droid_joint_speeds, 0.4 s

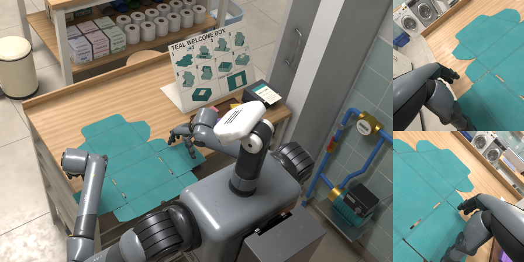R joints 11 38 -30 121 23 -82 35, 509 -173 61, -14 -2 -99, 97 17 -14, 96, tips 17 -13 122, 29 106 123, 6 107 125, -18 107 121. L joints 15 40 -22 113 36 -83 34, 542 215 71, -22 -8 -97, -97 10 22, 96, tips 17 13 122, 29 -106 123, 6 -107 125, -18 -107 121. Torso joints 746. Base. Camera -357 536 1357, 51 -45 -73, -57 -81 10

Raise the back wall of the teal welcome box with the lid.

[-0.25, -0.07, -0.39, 0.27, -0.48, 0.36, 0.05, 0.00, 0.000, 0.000, 0.000, 0.000, 0.000, 0.000, 0.000, 0.000, 0.000, 0.000, 0.000, 0.000, 0.22, -0.12, 0.33, -0.49, 0.68, 0.08, -0.26, 0.00, 0.000, 0.000, 0.000, 0.000, 0.000, 0.000, 0.000, 0.000, 0.000, 0.000, 0.000, 0.000, -0.001, 0.000, 0.000, 0.000]
